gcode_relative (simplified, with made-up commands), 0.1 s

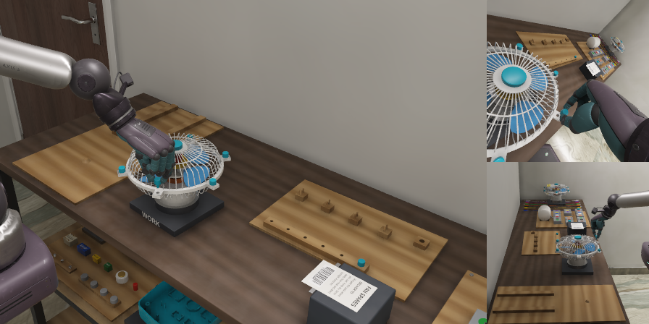R 389 -94 166, 0 0 -100, 46 -89 0, 3, tips 15 34 124, 16 59 125, 7 45 65, -10 43 57, -21 41 52. Base. Camera -213 -782 751, 68 52 -52, 63 -78 3

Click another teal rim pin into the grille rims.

G91 G1 X-0.1 Y0.0 Z-3.1 A0.2 B0.1 C0.2 S0.0
